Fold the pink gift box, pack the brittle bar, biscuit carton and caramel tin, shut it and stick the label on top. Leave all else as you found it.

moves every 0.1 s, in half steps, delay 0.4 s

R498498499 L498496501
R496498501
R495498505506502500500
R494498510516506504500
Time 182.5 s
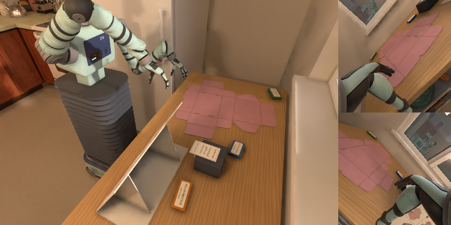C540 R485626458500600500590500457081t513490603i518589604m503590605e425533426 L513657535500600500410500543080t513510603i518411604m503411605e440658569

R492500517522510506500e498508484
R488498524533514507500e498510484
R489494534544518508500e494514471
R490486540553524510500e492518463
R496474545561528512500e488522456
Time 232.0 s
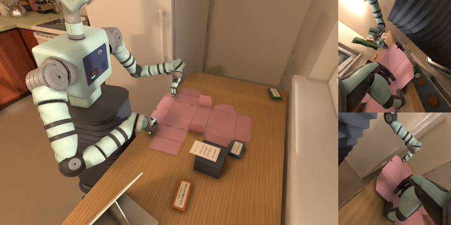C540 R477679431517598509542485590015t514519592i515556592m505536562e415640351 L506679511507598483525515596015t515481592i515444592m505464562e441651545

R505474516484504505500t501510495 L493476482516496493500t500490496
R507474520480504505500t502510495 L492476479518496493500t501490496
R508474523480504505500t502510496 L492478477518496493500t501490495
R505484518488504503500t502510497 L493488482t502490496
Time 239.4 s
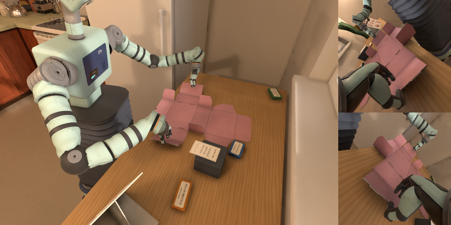C540 R494669402505599489541508591014t514520591i514556591m505536562e427622341 L538669523511599506527491596014t513481591i514444591m506464562e471634542

Rt502510498
Lt503491498
R501500510 L495502488500500500500t503491498
R506488524496500502500 L490492479504500500500t503491498
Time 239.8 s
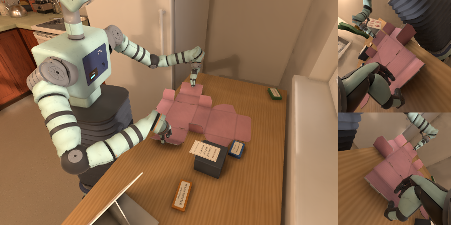C540 R494669402505599489541508591013t514521590i514556591m505536562e427622341 L538668523511599506527491596012t514479590i514444591m506464562e472633542

R511478537492500505500 L484482467508498497500e491514493
R515478545500500500500 L481482459500498500500t502490498
R516482547510500495500 L481486457488500505500
R513488545521498492500 L483490459477502508500
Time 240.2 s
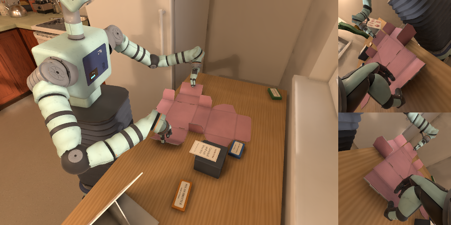C540 R495667403504599487541510591013t514520591i514556591m505536562e429621342 L538667521511599508527489596013t514479590i514444591m506464562e471633542

R513492543531498488500t502507499 L483494461469504510500t503494500
R511496537533498484500t502503500 L483498465465504511500t503498502
R506498530533496484500t501499501 L484498469463502511500t502501502
R504496524535496483500t501497502 L486498477463502511500t502504503
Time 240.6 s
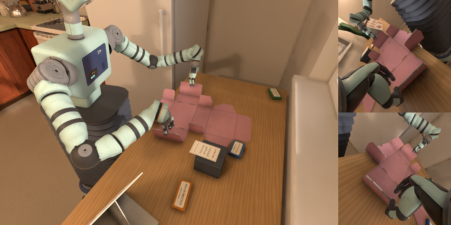C540 R498662413506600493540504591006t514528587i514556591m505536562e434621345 L534662513509600501527496596006t514472587i514444591m506464562e470635542

R503498518531498486500t500495503 L489502483469502508500t501505503
R501506510514500493500t500495503 L491508491486502503500t500506503
R498514500494502502500t500495503 L496514498508500497500t500507503
R495514492481502509500t500494504 L499514508522498494500t499508504e497508490
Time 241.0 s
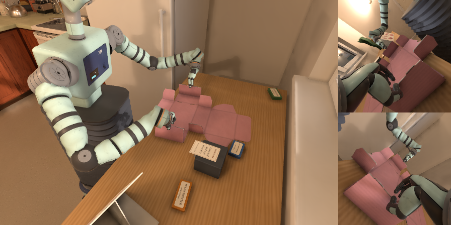C540 R501661420517597518537476590004t515529587i514556591m505536562e428630348 L532661505501597475528524593003t516470588i514444591m506464562e470636541

R495506490475502510500t499495502 L501512512525498492500t499510506
R498502494482502507500 L501510510518498495500t499512506
Rt499498501 Lt498514507
Lt498515507
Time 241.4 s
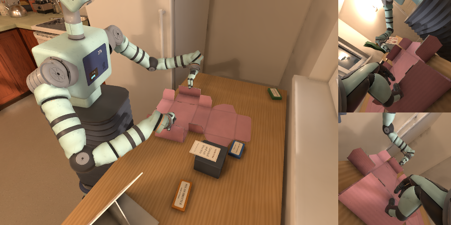C540 R500664420517597518538477590010t515524591i514556591m505536562e428631349 L531663504502597476528522593003t516470586i514444591m506464562e469637539

Rt499501499i500497500 Lt498510507i500503500
Ri501495500 Lt499505505i501505500
Lt499504505
Rt500501499i500495500 Lt499504505i500505500
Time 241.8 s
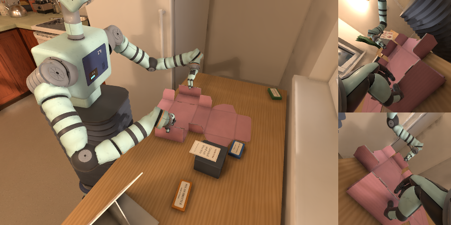C540 R500664419514599510539485591013t514521592i514556591m505536562e430628348 L532663506505599484528514595005t516472586i514444591m506464562e469637539

Ri500495500 Lt499504505i500505500
Ri500495500 Lt499504506i501505500
Ri500495500 Lt499504506i501505500
Ri501495500 Lt499503506i501505500
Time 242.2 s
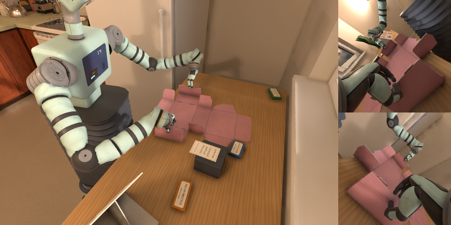C540 R500664419514599510539485591010t514521591i515551592m505536562e430628348 L532663506505599484528514595000t516468585i515449592m506464562e469637539

Rt500501500i500499500 Lt499503506i499500500
Rt500504499i500498498m500500499 Lt499502505i500500499
Rt501507498i501496497m500500498 Lt499502505
Rt501509496i502493495m500500497 Lt498502505
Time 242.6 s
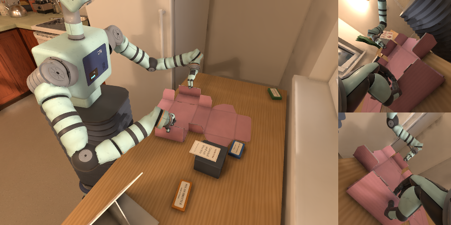C540 R500664419514599510539485591007t514522590i516545592m505536562e430628348 L532663506504599484528514595000t516465585i516453593m506464562e469637539

Rm500500497 Lt499506504i501504498
Rt501509497i500494498m500500497 Lt499503503i501509496m500500498
Lt501496497i502511494m500500497
Rt501509497i499494498m500500497 Lt501492495i501508495
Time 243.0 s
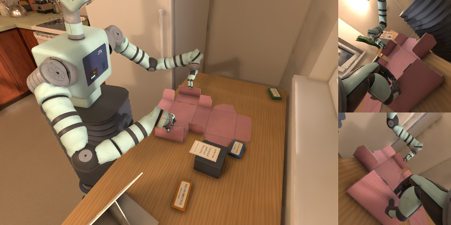C540 R500664419514599510539485591000t515526590i517541589m505537560e430628348 L532663506504599484528514595000t516462586i515451593m506464562e469638539

Rt501511496i500492495 Lt502491495i501508496m500500497
Rm500500497 Lm500500497
hold
Rm500500498 Lm500500497
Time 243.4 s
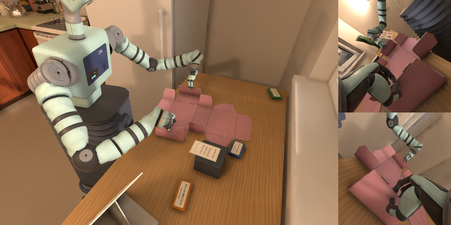C540 R500664419514599510539485591000t515527590i517540590m505537557e430628348 L532664506504599484528514595000t515467589i517454592m506464560e469638539

hold
R498496500 L498496500
R498484500492502501500m500501499 L498486506508498495500t502491495i501507496m500500498
R498472498482502503500 L501474512517496491500
R496468498478502506500 L501470516519496491500
R498468500478504504500e534472505 L499468512519496491500t502490494i501507497m500499499
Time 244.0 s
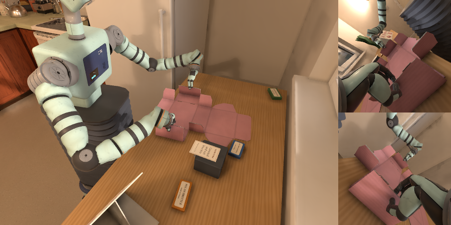C540 R500664419514599510539486591000t514528590i517540590m505537554e430628348 L532664506504599484528514595000t515467589i516454592m506463555e469638539

R503462518482504501500 L491462489515496491500
R509458535484504501500 L486456467511496491500
R514456547486504499500 L481456453507496489500
R518460553486506497500 L478462445507496489500e503504484
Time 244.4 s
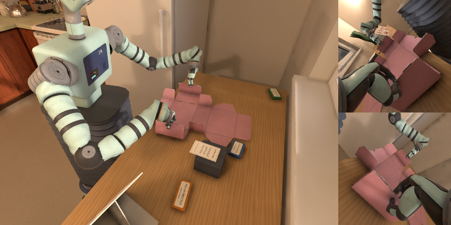C540 R500659418511599497541498591000t514528591i517540590m505538553e436622348 L533659509511599496526501597000t515467589i516455591m506463554e468636543

R519470561486506497500 L475472440509496491500e506508475
R521480567484506499500 L475480434511494491500e508508473
R523492568482506501500 L473490430513492489500e508510467
R523500572482506501500 L472500426515492489500e505512462
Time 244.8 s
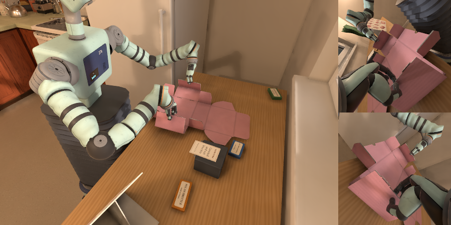C540 R503651426511598484544510589000t514528591i517540591m505538553e448615355 L530651502519598506522490597000t515466589i517454593m506462553e468636543

R521510571484508499500 L473512428515494491500e503516456
R517516561486506499500t502508497i501493495 L475516440511494491500t502493496i500507496
R504504522496502498500t501503499i500497498 L488502477502498496500t501498499i500503498
R491488481508498495500t501499500i500499499 L503486518492502503500t500501501i500500499
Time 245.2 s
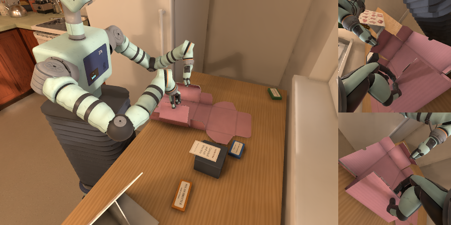C540 R508648441509595470548522585000t513528591i517541591m505538553e461609372 L525648487526595517516478596000t515466588i517453594m506462553e470638536

R485482461514496495500t501498500i500500499 L511480535488504505500t500502501i500499500
R483482457514496497500t501499500 L511480537488504505500t500501501i500500499
R483484455514494497500t501499500i500501500 L513482541488504507500t500501500i500500499e499492518
R483488453516494497500t500496500i500504500m500500501 L515486545486506507500t501504500i501496499
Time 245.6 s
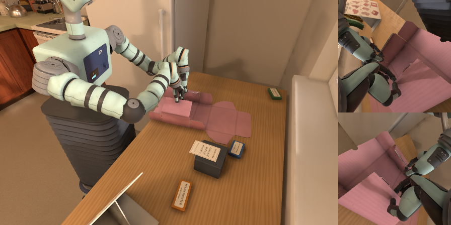C540 R511649449508593463551528581000t512528590i516542593m505538553e463608379 L522650479529593523512472595000t514465587i516452594m506462553e470639533

R483490453516496497500t500490501i499514500m500499504 L513488545484506507500t500513501i499489498m500501504
R483484453516496497500t500489500i498516500m500500505 L513486543486504507500t499515503m500501506
R485464461514496499500i498512500m500500505 L511464535488504505500t499511503i498493499m500501506
R488448473512496499500t500498500m500500505 L508446525490504505500t499505501m500500505
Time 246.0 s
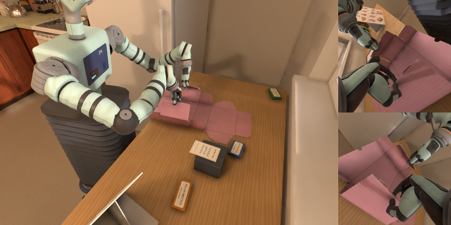C540 R508646440513596474548517586002t513526590i516543592m505538553e457611366 L525646488525596513517482597000t514467588i516451594m506462553e469637539

R493462486t500502500m500500504 L503460514t500501500i499500500
R496486494t501504500m500500503 L500484504t500499500m500500502
Rt501504500m500500502
L498498500m500500501
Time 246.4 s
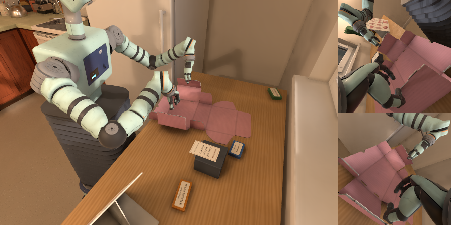C540 R505641431515598485546506589020t513515590i514558592m505537558e451610355 L528641497521598502521494598016t514481591i515441592m506464559e471632545

hold
R498496500 Lt501501503i499497504m499500504
Lt501509510i500488511m499499517
Lt500521513i501477512m498481535
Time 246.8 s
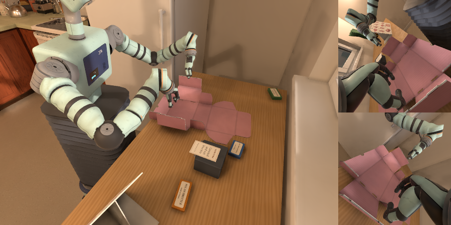C540 R504638430515598487545505589017t514519591i514559592m505537562e451609354 L529638498520598501522495597016t514481591i514441592m506464562e472630546

Lt500525510i502477508m498453538
Lt500520504i504483502m499454526
Lt499511499i503492499m500464508
Lt499505498m500483500
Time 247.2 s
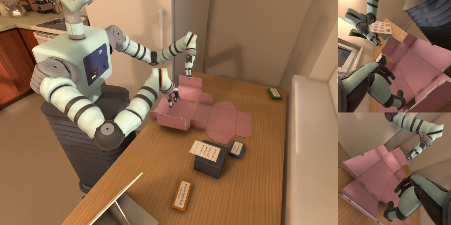C540 R504638431515598487545505589016t514520591i514559592m505537562e451609354 L529638498520598501522495598031t514489600i514428603m505462580e472630546

Lt499503499
hold
hold
hold
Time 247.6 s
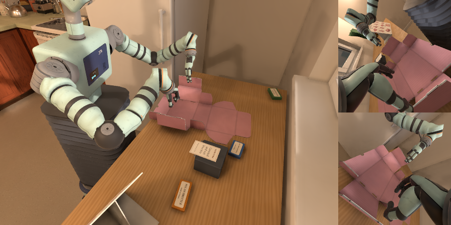C540 R504638431515598487545505589016t514520591i514559592m505537562e451609355 L529638498520598501522495598080t514509604i517413605m503414605e472630546

hold
Rt500499502i500502503m500500502
Rt500494508i500509509m499501513
Rt501482513i501521513m498512531
Rt499474510i502523509m498538539
Rt500476505i504518504m499550529
Rt498486500m500537512
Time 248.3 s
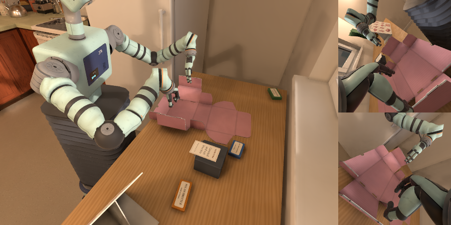C540 R504638431515598487545505589019t514518593i514562596m505536566e451609355 L529638498520598501522495598080t513511603i517414605m503411605e472630546

Rt499494499i502505499m500521501
Rm500509499
Rm500505500
hold
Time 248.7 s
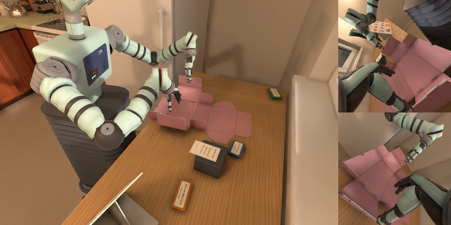C540 R504638431515598487545505589080t514491604i517587605m503581606e451609355 L529638498520598501522495598080t513511603i517414605m503411605e472630546

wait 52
R544520497492496499500t500507501i500495501m500498500e516512529 L498526476496502494500e491534463
R592542495486494499500t500512501i500488501m500492500 L500558452493506488500e477562432
R606550494484492499500t500516501i500484501m500488500 L502568446493506486500e470562426
R604550494482492497500t500513500i500487500m500488500 L502566446495506484500e467554428
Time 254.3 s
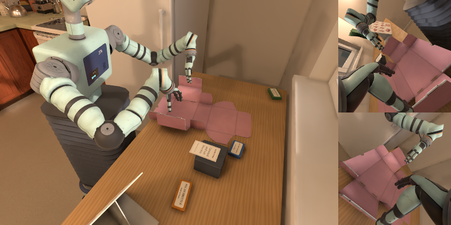C540 R504638431515598487545505589081t513490603i518589604m503589605e451609355 L529638498520598501522495598080t513511603i517414605m503411605e472630546

R596554495484494495500t500512500i500488500m500488500 L500566446495506484500e465548428
R580556496486494495500t500513500i500488500m500488500 L498566446495506484500e463540431
R544568497t500513500i500488500m500488500 L498564446493506484500e463532435
R512574499t500505500i500495500m500488500 L498566446493506484500e469524456
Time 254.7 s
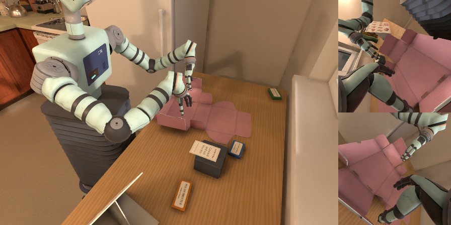C540 R524647429516596478540514590063t513503605i518576605m503580605e459610369 L530651488527596495525498597080t513511603i517414605m503411605e466643531

R498546498t500503500i500495500m500493500 L500566444495506484500e477514488
R496514498498500498500t500503500i500497500m500495500 L500562450495506486500e484508499
Rt500501500i500498500m500500499 L500542470495504490500e492504503
Rt501509498i500494499m500497499 L497522490e497502508
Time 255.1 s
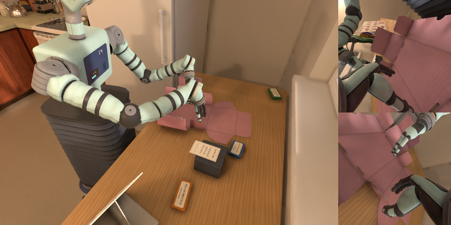C540 R538662429518594471537521590034t513517605i518561605m503566605e462613381 L531666476537592489530500596080t513511603i517414605m503411605e458651519

Rt500501500i500499500m500499500 L496516500i501497499e501500510
Rt500508498i500495499m500497500 L500520500e501498508
Rt499498501i500502501m500499501 L502520500i503496499e502498504
Li506496499e502500500
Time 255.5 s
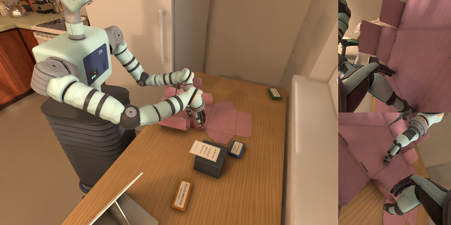C540 R538666429518594470538522590027t513519605i518558605m503560605e461614382 L531677467544588484533500594080t513511603i516413605m503411605e455652519

hold
Ri500501500 Lt504499500i508497499
Lt505499501
Li509498500
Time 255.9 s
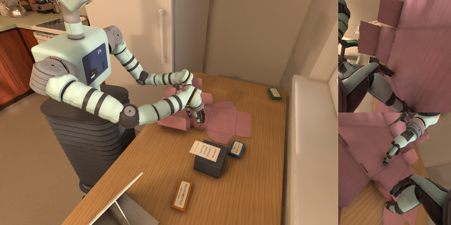C540 R537666429519594470538522590020t513524604i518556605m503558605e461614382 L531678468545588483533501594080t510511603i513412604m503410605e455652521

R504498498 Lt506498501
Lt506498501
R502496498 L500518498t507498501
Li509498500
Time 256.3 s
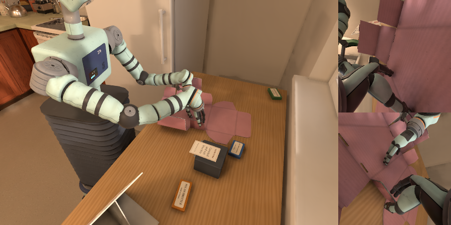C540 R537666429518594470538522590024t512522605i518557606m503558605e461614382 L531678467545588483532501595080t510512602i514411604m503410605e456652521

L500518498t507497501
Lt508497501i510499500
R502498502t500506500i500494500m500494500 Li510499500
R505498508 Lt508497501i511500500
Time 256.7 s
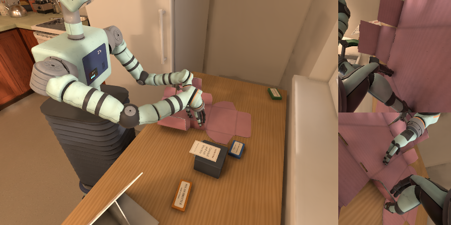C540 R538666428518594470538522590024t512522605i518557605m503558605e462614382 L531678468545588483532501595080t511511603i514410604m503410605e456652521

R503496510t500506500i500494500m500494500 Lt508496501
Rt500505500i500494500m500494500 Li511500500
Rt500505500i500494500m500494500 Lt509495501i512501500
Rt500505500i500494500m500494500
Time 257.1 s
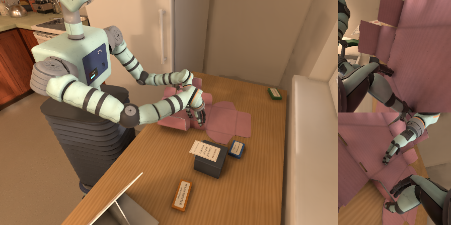C540 R538666429518594470538522590016t512525605i518554606m503554606e462614384 L531678468545588483532502595080t511512603i515410604m503410605e456652521

Rt500506500i500493500m500494500 Lt509494501
Rt500506500m500495500 Li512502501
R494492504502500498500t501506498i500496498m500498499 Lt509494501i512503501
R483480515504498496500t502514494i499491496m500496497 Lt509495501
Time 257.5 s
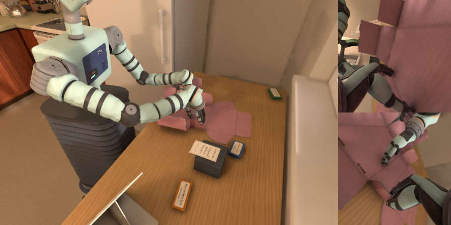C540 R538665430518594470538522590004t512530605i518547606m503547606e462613384 L531678468545588483532502595080t512511603i516409603m503410605e456652521

R473474518506498494500t503521490i499487493m501493495 Lt509496500i512504501
R465476515506498494500t503521490i499486494 Li511505501
R461478513506498494500t503521490i498485493m501492496
R459482513506498496500m500493497 Lt510497500i509507502
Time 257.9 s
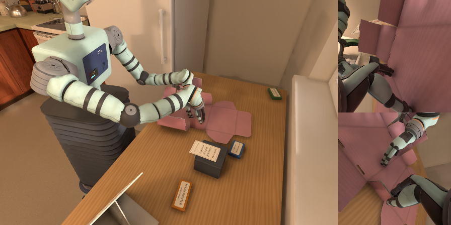C540 R537663432520594471537520591000t512533605i518545606m503545606e462614382 L532678468545588484532501595080t513511603i517408603m503410605e456652521

R459488515504498496500 Lt510496501
R457494515504498496500 Lt509496501i508508502
R457500515506496496500 Lt507495501i507509503
R457506513506496496500 Li507511503
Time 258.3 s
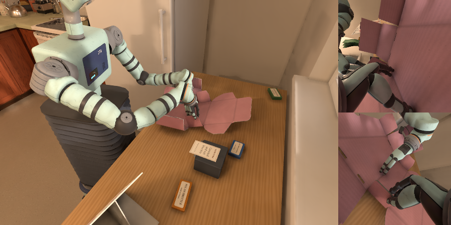C540 R529659435526593475537514592000t513533604i520544605m504543604e458617375 L531678467545588483532502595080t513510602i520408602m503410605e456652521

R457512513504498496500 Li506513504
R461518513502500496500 Lt506495501i505515504
R463524515500500498500 Li505516504
R467530512500498498500 Li505517504
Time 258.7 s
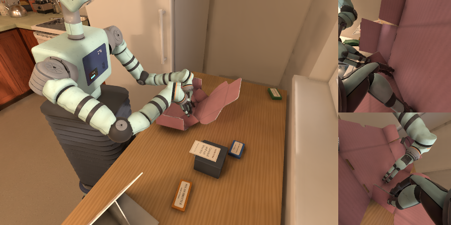C540 R520659438531593479536509593000t512533604i519544605m504543604e454621370 L531678467544588483533502595080t513511602i520408603m503410605e456652521

Li505517504
R510498497500500504500
R533482490501500508500
R543480487501500508500t505522491m500495498 Lm497499501
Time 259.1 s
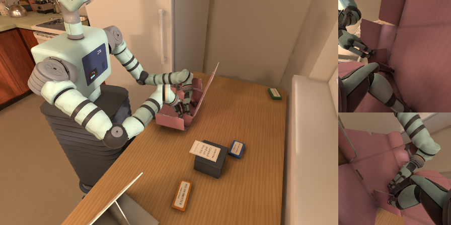C540 R512663441535591480536507593000t512533604i519543605m504543604e449626368 L531678467545588482533502594080t512511602i518410603m505411605e456652521

R543484487498502506500 Lt506495501
R541488487496502506500 Lm500499500
R537492485496502506500t502511496i498493497m501497498 Li505517504m501500500
R529496486496502504500t499500500i499500500m501500500
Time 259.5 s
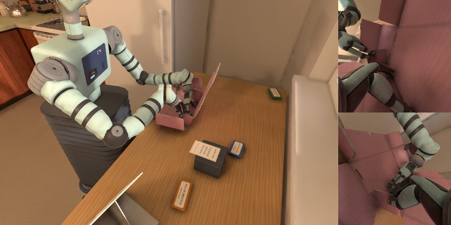C540 R516660439532592480535508593000t512533604i519543605m503544605e452623369 L531678467544588482533502594080t513511602i518410604m503410605e456652521

R519496487t499499500i500501500m500501500
R511492487498500502500t500499500i501502500m500502500
R503476490t500499499i501502500
R492452497t500498499i501503500m500503500 Li504517504
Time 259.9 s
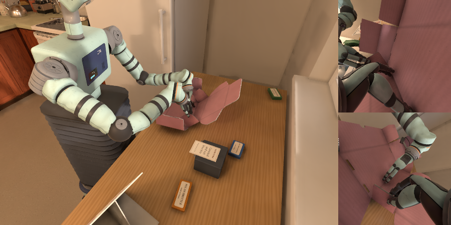C540 R524659436528593477537512592000t512532605i518544605m504544605e456618371 L531678467544588483533502594080t513511602i518410604m503410606e456652521

R466452506500500498500t500492499i500509500m500509500 L502514502t505495501
R435478519500500496500t500490500i499511500m500511500 L502500502
R418500526500500496500 L494494504506494506500
R410506531500500496500t501496500i499505500 L483494509505482516500
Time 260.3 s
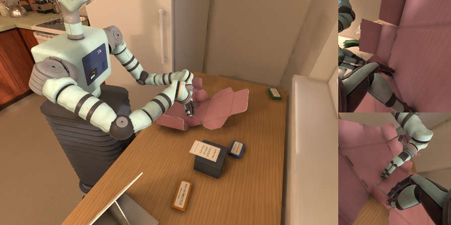C540 R524653434527593477536513592004t512530604i519546605m504546605e457615370 L531678467544588483533502594080t513511602i518410604m503410606e456652521

R404504531500498496500i499502500 L473498512506476522500t498502501
R404504531502498496500 L469498512506474524500t496503501i501507501
R406506529502498496500 L469500510504474526500t496504500i501503500
R406508529500498496500e480536507 L471500508504474526500i501500500
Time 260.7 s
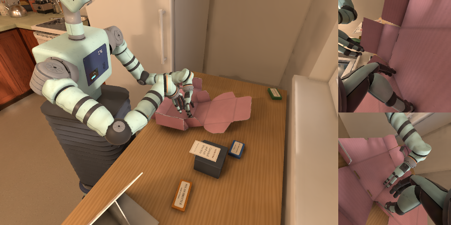C540 R508651439531592477537511592023t512521604i519557605m504557605e453617365 L529676467539591487527503596079t517506603i521419607m503410606e455652522

R408506529500500496500 L471500508504474526500i501498500
R410506531502500496500 L471498510504474526500i500497500e490504501
R430504523502500496500 L471498510504474526500i499497499
R465500511 L471498508502472526500i497495499
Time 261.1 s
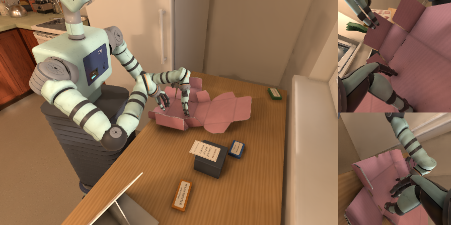C540 R488653446535591478536509593024t513521604i518558605m504557605e449624364 L522677470523597495506504600080t513510603i521424607m503410606e453653524

L476498506501480520500i497491498
L490498503501492510500i498491498
Li499494498
hold
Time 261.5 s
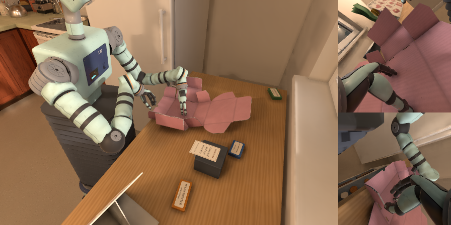C540 R474653450538590478536507593024t513521604i518558605m504557605e446630367 L515677472504600500485501599080t513511603i520420607m503410606e450654525

L496496500500500500500
hold
hold
hold
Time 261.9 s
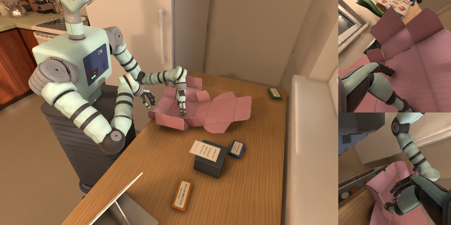C540 R474654450537590478536507593024t513521604i518558605m504557605e446630367 L514677472500600500481500598080t513511603i518411604m503410606e450654525

R498498500 L500498498
R496498500
L500498500
R496498500
hold
